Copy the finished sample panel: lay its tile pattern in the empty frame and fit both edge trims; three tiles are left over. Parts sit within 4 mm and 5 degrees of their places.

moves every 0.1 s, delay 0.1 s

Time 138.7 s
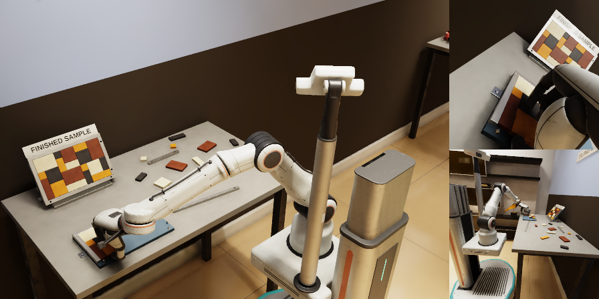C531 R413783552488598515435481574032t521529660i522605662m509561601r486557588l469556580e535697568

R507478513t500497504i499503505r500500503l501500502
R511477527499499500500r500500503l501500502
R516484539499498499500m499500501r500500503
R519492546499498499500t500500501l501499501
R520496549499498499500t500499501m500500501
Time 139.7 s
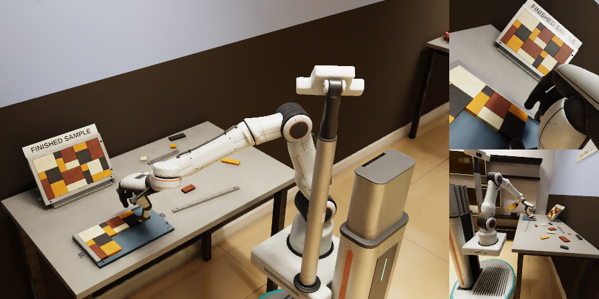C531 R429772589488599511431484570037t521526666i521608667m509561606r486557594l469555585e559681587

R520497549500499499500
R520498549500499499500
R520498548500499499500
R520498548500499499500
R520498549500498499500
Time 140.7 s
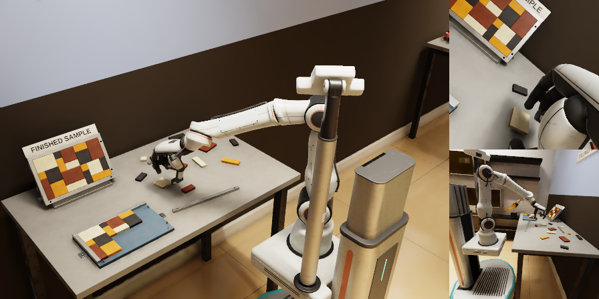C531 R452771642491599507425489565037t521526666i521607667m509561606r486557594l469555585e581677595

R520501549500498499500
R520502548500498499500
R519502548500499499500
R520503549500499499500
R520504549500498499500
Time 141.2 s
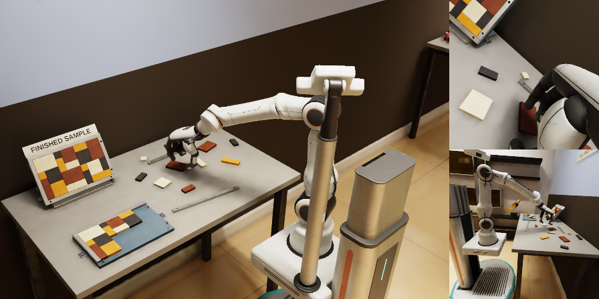C531 R463772666493600505423491563037t521526666i521607667m509561606r486557594l469555585e581677597

R520504549501498499500
R520505548501498499500
R520505548500498499500
R519506548
R519506548501499499500
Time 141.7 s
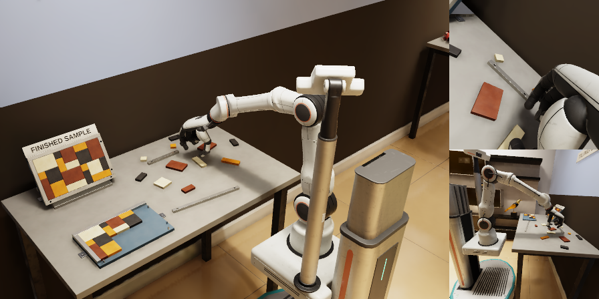C531 R475775696494600503420494559037t521526666i521607667m509561606r486557594l469555585e575678606

R519506547501498499500
R518506544500498499500
R515505535
R511503525
R506501512501500500500
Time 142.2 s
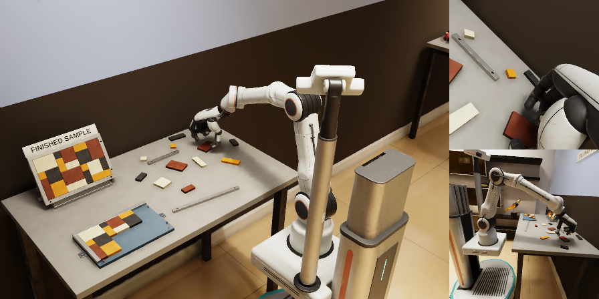C531 R485779720496600502418496557037t521526666i521607667m509561606r486557594l469555585e570682620

R502499503
hold
hold
hold
hold
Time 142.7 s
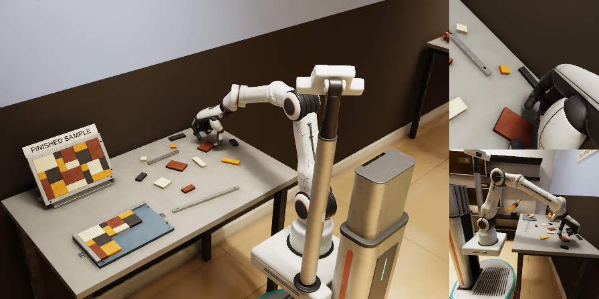C531 R487779723496600503418495557037t521526666i521607667m509561606r486557594l469555585e569683622

hold
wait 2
R500504497
R499509496500501500500
R500512498
R501510500t501503496i501497495
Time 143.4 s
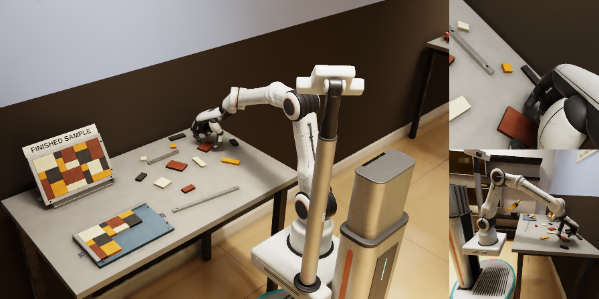C531 R486782722496600503418495557037t521526666i521607667m509561606r486557594l469555585e569683622

R501509499t502505491i502495491
R501509499t502505491i502495491
R501508499t501504494i501496495
R501506500t501503497i501496498
Rt500500501i500501500
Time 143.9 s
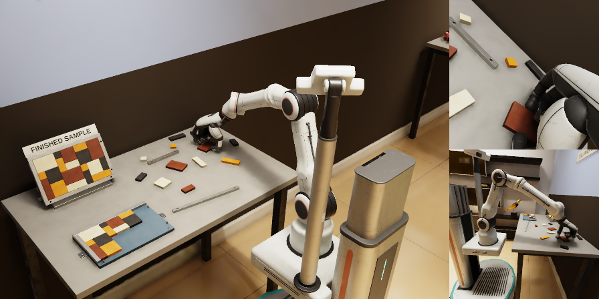C531 R487787722496600503418495557027t523532655i523601657m509561606r486557594l469555585e568684623

Rt499502503i500497499m500500498r500500499l501500499
Rt500507502i501493498m500499495r500500496l501501496
Rt500510499i501490497
Rm500500495r500500496l501501496
Rt501510495i502490497m500500495r500500496l501501497
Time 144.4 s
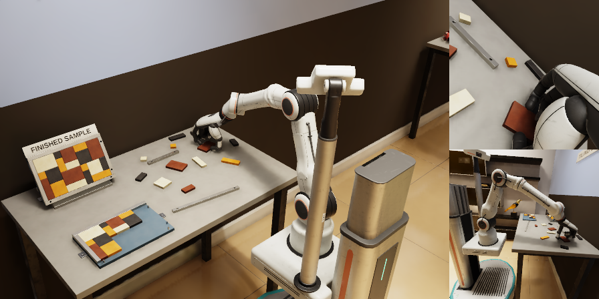C531 R487787722496600503418495558025t523533657i523599656m509561601r486557590l470556581e568684624

Rm500500496r500500496l501501497
R500501499m500500496r500501496l500501497
Rm500500496r500501496l500501497
Ri501490497m500500496r500501496l500501497
R501500499m500501496r500501496l500501497
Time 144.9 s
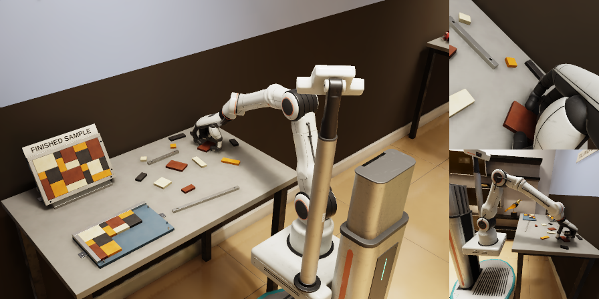C531 R487787722496600503418495558025t523533655i524599656m509561594r486558584l470558576e568684624

R501496499
R500489498m500502498r499502498l500501498
R498478492
R495471483
R490477467501502501500m500501499r500502499
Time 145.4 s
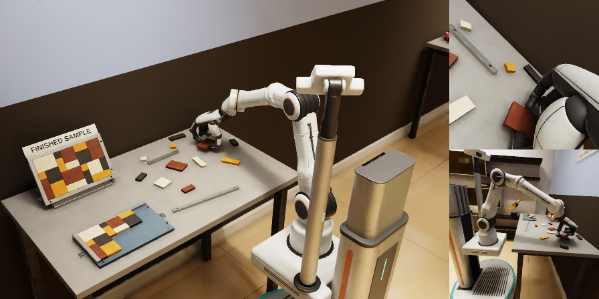C531 R486781720496600503418495558026t523533655i523599656m509563590r486560580l469560572e569683621

R485488454
R483493448501502501500
R482494448501502501500
R483494448500502501500
R483495448500502501500
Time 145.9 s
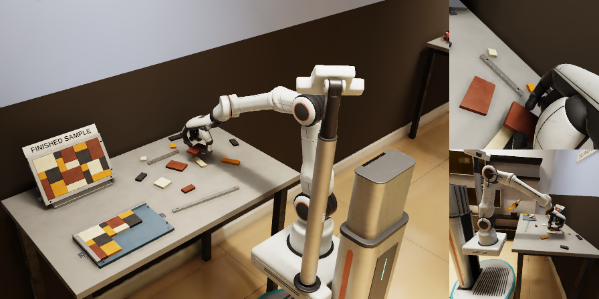C531 R476776695494600505421492561027t523533655i523599656m509564589r486561579l469560572e575678606

R483496448500502501500
R482496448500502501500
R482496448499502501500
R482497448499502501500
R483498448500502501500
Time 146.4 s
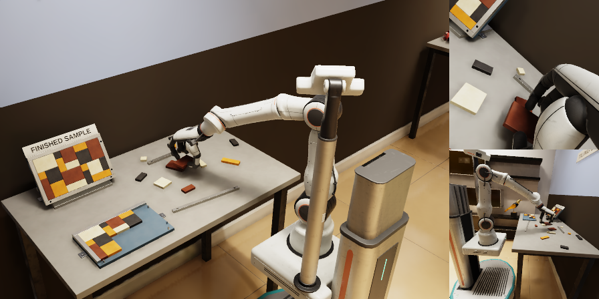C531 R465774667493599507424490564027t523533655i523599656m509564589r486561579l469560572e582677596

R483498448500502501500
R482499448500502501500
R482500450500502502500
R483500450
R483501448499502501500
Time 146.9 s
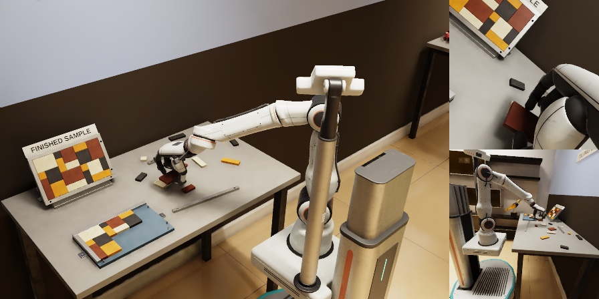C531 R454773641491599510427487567027t523533655i523599656m509564589r486561579l469560572e583677594

R482501448500502501500
R482501449500502501500
R483502450499502501500
R483502449499501501500
R482502448500501501500
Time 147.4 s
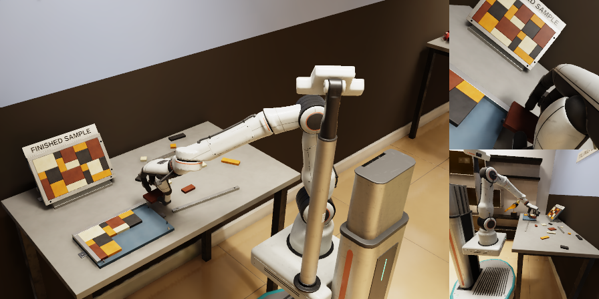C531 R442774610489599511430484570027t523533655i523599656m509564589r486561579l469560572e574677593

R482502449500502501500
R482503449500502501500
R483503450500501501500
R483503449500501501500
R484503452500501501500
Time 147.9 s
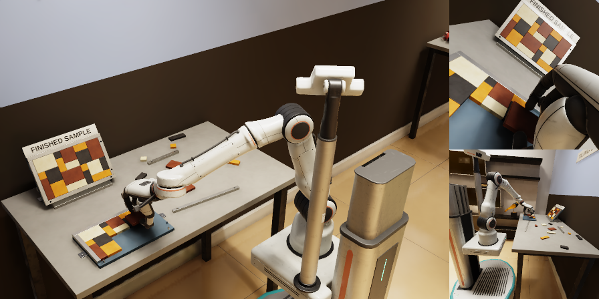C531 R431776582488598514434482572027t523533655i523599656m509564589r486561579l469560572e558681585

R487502461500501501500
R491501473
R495500486499500500500
hold
hold
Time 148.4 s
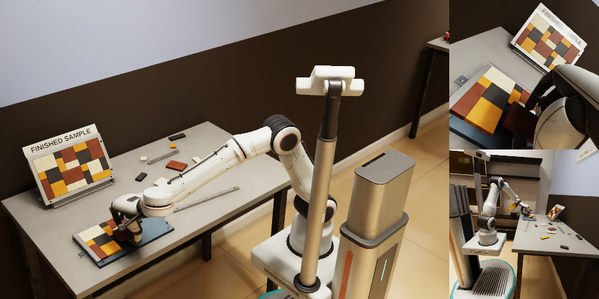C531 R425778566488598515435481574027t523533655i523599656m509564589r486561579l469560572e548687577

hold
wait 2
R501499501
R501499502
hold
hold
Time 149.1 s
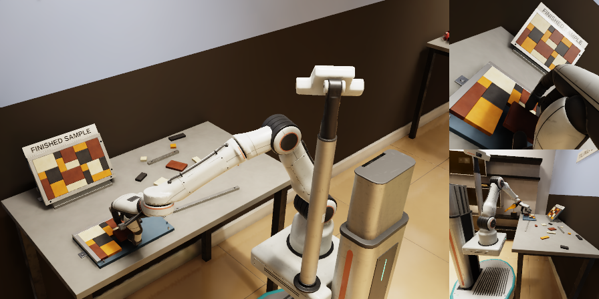C531 R425778566488598514435481574027t523533655i523599656m509564589r486561579l469560572e548687577

hold
R499504504
R497510506
R497512505
R499509502
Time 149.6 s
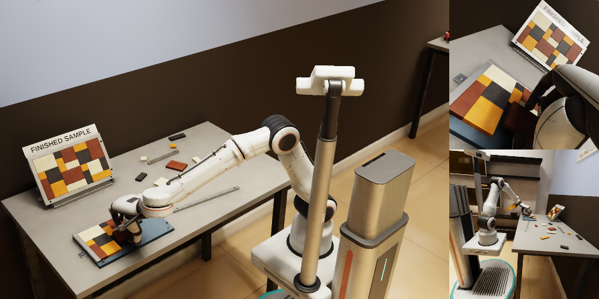C531 R424781568488598514435482574027t523533655i523599656m509564589r486561579l469560572e547687577

R499506501
R498504500
R497501500
R496499500t501507498i501492498
R497499500t500502499i500497499
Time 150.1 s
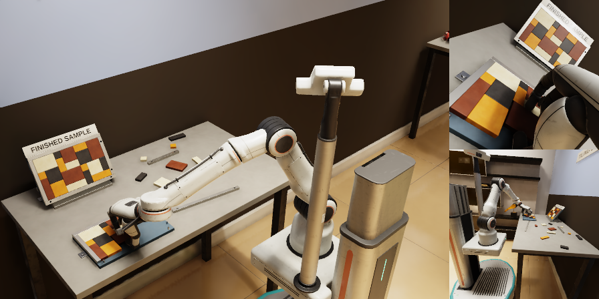C531 R422784568488598514435481574027t523533655i523599656m509564589r486561579l469560572e545688576

R498499500t500499500i500501500
R499496500500500501500t500499500i500502500
R499495501t500498500i500503501
R500496501t499497502i499503503
R501498501t499496505i499503505
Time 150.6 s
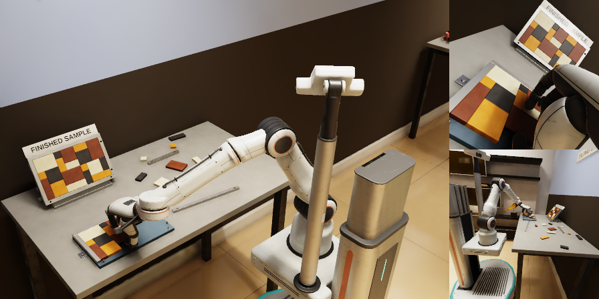C531 R421783568487598514435481574030t523531655i523602657m509564589r486561579l469560572e544689576

Rt498498504m500499502r500499501l500499501
Rm500499508r500498506l501498505
R501498500t499501501m500497510r500498505l500498504
R502491499t500501500m500500508l501498507
R503484502t502503495i501497495m500500509r500498510l501498509
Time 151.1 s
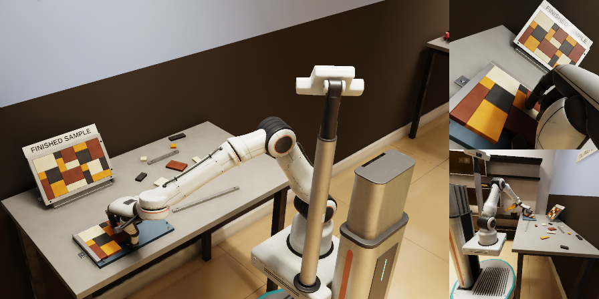C531 R421782568487598514435481574032t521529660i522604662m509561598r486559584l469557577e545689576

R504479516500497500500t503509494i502492494
R506478532499495499500t501501500i500499500r500499506l501499503
R508484545499493499500t500502501i500498501m500500499r500500499l500500499
R509491552499491499500t500500499i500495499m500500501r499500500l501500500
R509496555499490499500i501498497m500500501r500500501l500500501
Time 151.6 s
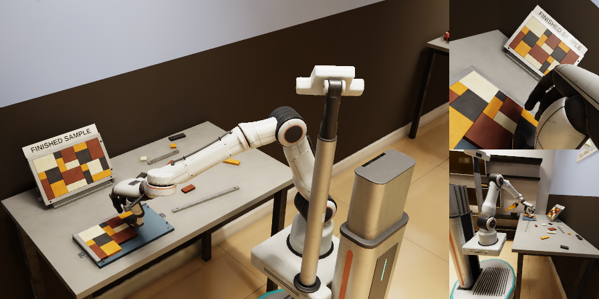C531 R424773583487598512428482568025t523534657i523599659m509562604r486557592l470555584e553683583

R509495555499490499500t501501498i501499498l500500501
R509496555500491499500t501504499i500498499
R509496554500491499500i500496499m500500499r500500499l500500499
R509497553499491499500t501506498i501493498m500500496r500500496l501500496
R509497554499491499500t500499500i500500501m499500500r499500500l501500500
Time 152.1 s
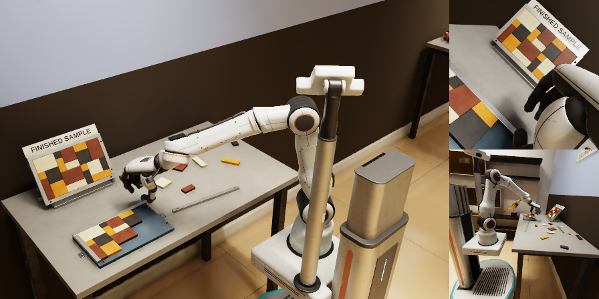C531 R429771612488599508416486553018t524538654i524594656m509562605r486557593l469555584e566679593

R509498551500492499500t500502500i500498500m500500499r500501500l501500500
R508498547500492500500t500499501i500502501m500500502r500500502l500500502
R508498544500492500500i500501500
R507498542500493499500m500500502
R507498541500494499500
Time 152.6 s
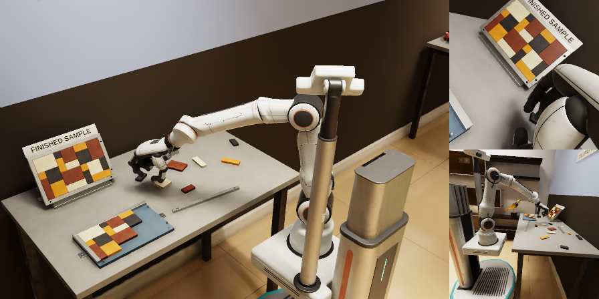C531 R434771639488599505409488539017t524539654i525594656m509562605r486557593l470555585e569678598

R508500542500493499500
R508501542500492500500
R507502544500492499500
R508502549500492499500
R509505553500491499500
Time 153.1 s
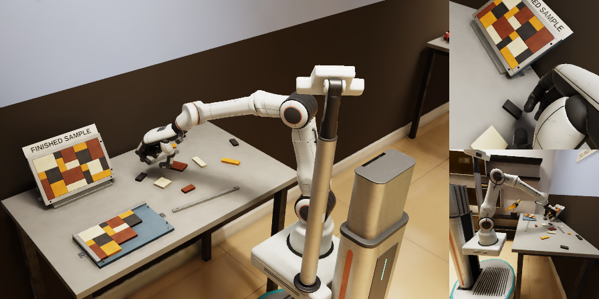C531 R438771660490599503404490526017t524539655i525594656m509562605r486557593l470555585e565680606

R509506553500491499500
R508507554500490499500
R508508554500490499500
R509509552500491499500
R509509553501491499500
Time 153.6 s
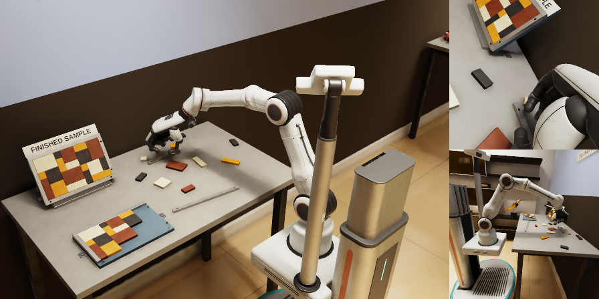C531 R444776692492600500401492506017t524539655i525594656m509562605r486557593l470555585e555687622

R509510553501491499500
R508511552500492499500
R507511546500493499500
R506508535500494499500
R504504521
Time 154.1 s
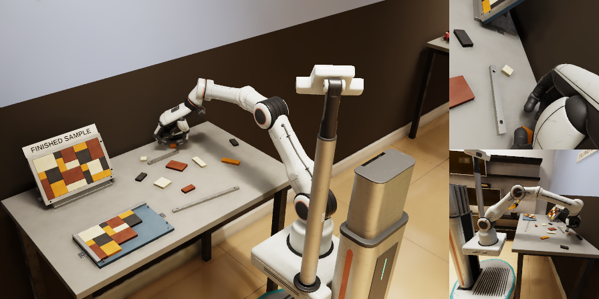C531 R449782719495600499401495490017t524539655i525594656m509562605r486557593l470555585e547703644

R503501509501499500500
hold
R500499499
hold
R500501499
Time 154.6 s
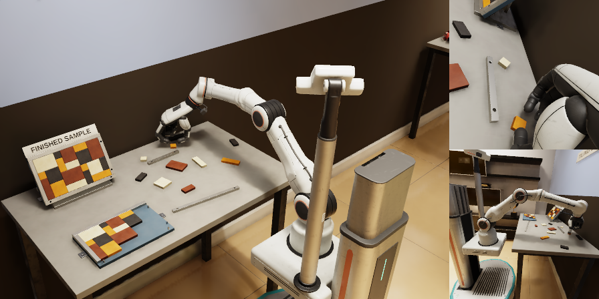C531 R450783723495600499401495488017t524539655i525594656m509562605r486557593l470555585e546708649

R499505498500499500500
R499508498500498500500
R500509499
R501508500t500506500i500496500
R501505499
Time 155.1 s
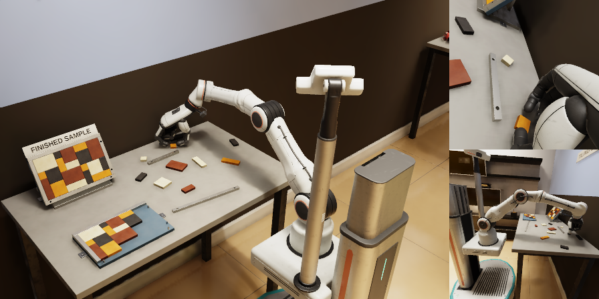C531 R449787723495600499401495486017t524539655i525594656m509562605r486557593l470555585e545709650

Ri500496500
Ri500495500
R501499500t500501500
Rt500502500i501495500
Rt500500499i500499499
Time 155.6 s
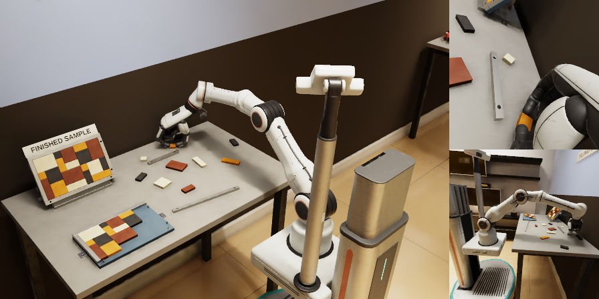C531 R449788722495600499401495486008t525545655i525588657m509562605r486557593l470555585e545709650

Rt500504498i501495498m500500496r500501497l500501497
Rt501508496i502492496m500499495r500500496l501501496
Ri502491496m500500495r500500496
Rt501510496i501490496m500500495r500500496l501501496
Rm500500496r500500496
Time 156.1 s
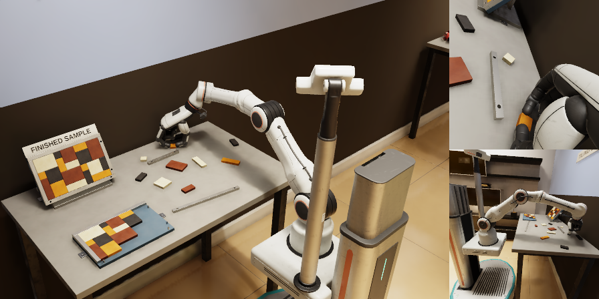C531 R449788723495600499401495486007t525545654i526586656m509561600r486557589l470556581e545709650

Rm500500496r500501496l501501497
Rm500500496r500501496l500501497
Rm500500496r499501496l500501497
Rm500500496r499501496l500501497
hold
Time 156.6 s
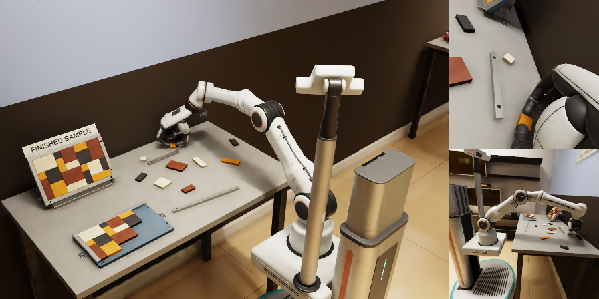C531 R449788723495600499401495486007t524545654i525586656m509561593r486558583l470558575e545709650

R501500499m500502498r500502498l500501498
R501500498
Rm500502498r500502499
hold
hold
R501495500
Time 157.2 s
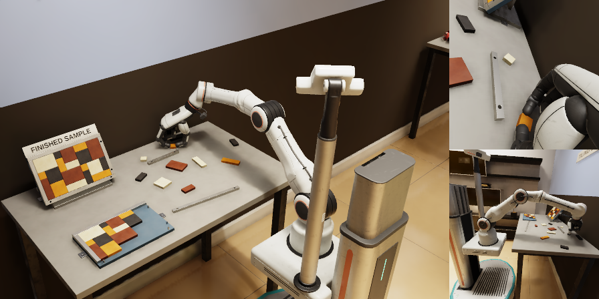C531 R449788722495600499401495486008t524545654i525586656m509564589r486560580l469560573e545709649

R501488498
R500477492500499501500
R499470482500498501500
R499476466500496501500
R498487452500494501500
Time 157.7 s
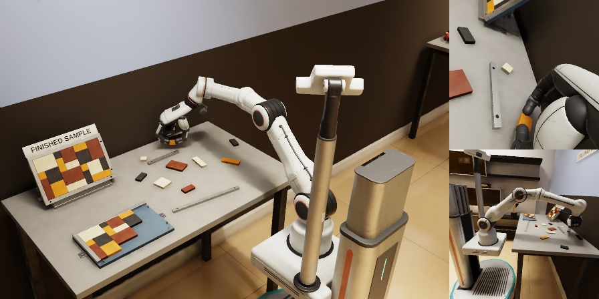C531 R449781720494600499401494485008t524545654i525586656m509564589r486560580l469560573e547705646

R497492447500494502500
R497492445499493502500
R498493446498493502500
R497495446498493502500
R497495445498494501500
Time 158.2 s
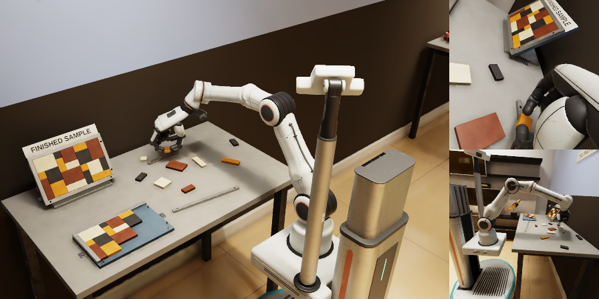C531 R446774690490600498404490473008t524545654i525586656m509564589r486560580l469560573e552692631

R497496446498494501500
R497497447498493502500
R498498447498493502500
R497498446498493502500
R497499446498494502500
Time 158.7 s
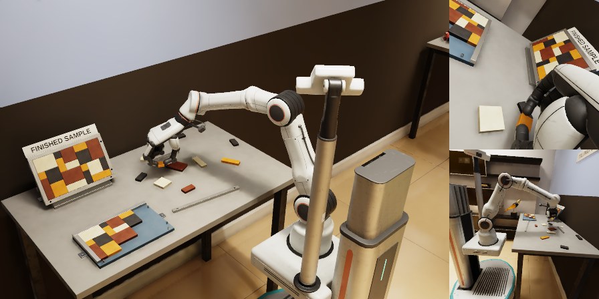C531 R442773660487599495408487462008t524545654i525586656m509564589r486560580l469560573e557685617

R497500446498494502500
R498500447498493502500
R497501447498493502500
R497501446498494502500
R498502447498494502500
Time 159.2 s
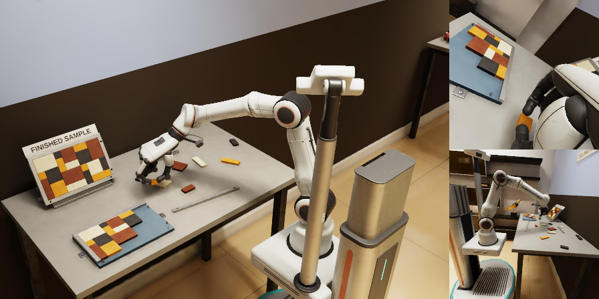C531 R439773630485599492414483451008t524545654i525586656m509564589r486560580l469560573e560681608

R498502447498493502500
R497503446498493502500
R497503448498494502500
R497503448497494502500
R497503450497494502500
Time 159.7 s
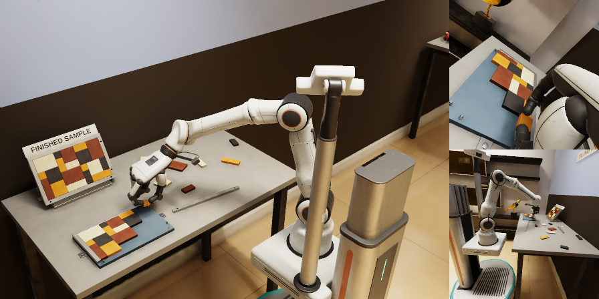C531 R436775600483598488421480442008t524545654i525586656m509564589r486560580l469560573e561680602

R498502460498495502500t503510496r499501499
R499501471498497502500
R500500486
R500500497499499501500
R500499501
